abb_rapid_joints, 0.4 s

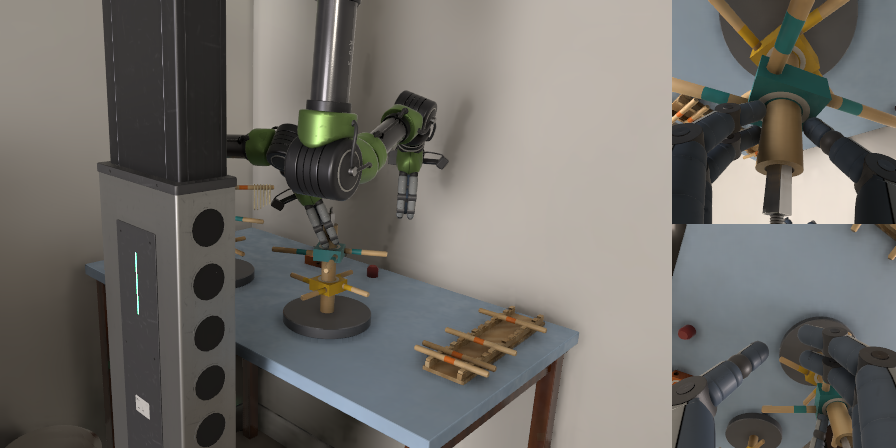R joints -11 -13 121 18 -71 154, 422 -119 253, 0 1 -100, -80 -61 -1, 24, tips 0 -21 145, 12 20 147, -12 20 147. L joints -74 -20 114 -46 -97 -53, 266 -30 197, 31 -28 -91, 66 75 0, 30, tips 0 24 146, 12 -22 146, -12 -23 147. Torso joints 817. Base. Camera -699 -926 582, 72 65 -26, 68 -73 4
T_ROB_R: MoveAbsJ [-11.1,-13.1,121.2,18.1,-71.4,153.9], vmax, fine, tool0;
T_ROB_R: g_MoveTo 23.8;
T_ROB_R: Set_thumb [0.0,-21.2,145.4];
T_ROB_R: Set_index [11.5,19.6,146.8];
T_ROB_R: Set_middle [-11.5,19.7,146.5];
T_ROB_L: MoveAbsJ [-74.1,-19.9,114.1,-46.0,-97.3,-53.3], vmax, fine, tool0;
T_ROB_L: g_MoveTo 30.3;
T_ROB_L: Set_thumb [0.0,24.4,145.5];
T_ROB_L: Set_index [11.5,-22.4,145.8];
T_ROB_L: Set_middle [-11.5,-23.5,146.5];
Set_torso [816.7];
Set_base [0.0,0.0,0.0];

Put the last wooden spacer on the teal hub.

T_ROB_R: g_MoveTo 24.1;
T_ROB_R: Set_thumb [0.0,-21.5,145.4];
T_ROB_R: Set_index [11.5,19.2,147.0];
T_ROB_R: Set_middle [-11.5,19.0,146.5];
T_ROB_L: MoveAbsJ [-74.1,-19.8,114.6,-46.1,-97.7,-53.8], vmax, fine, tool0;
T_ROB_L: g_MoveTo 49.5;
T_ROB_L: Set_thumb [0.0,33.5,145.5];
T_ROB_L: Set_index [11.5,-36.5,146.6];
T_ROB_L: Set_middle [-11.5,-32.5,146.5];
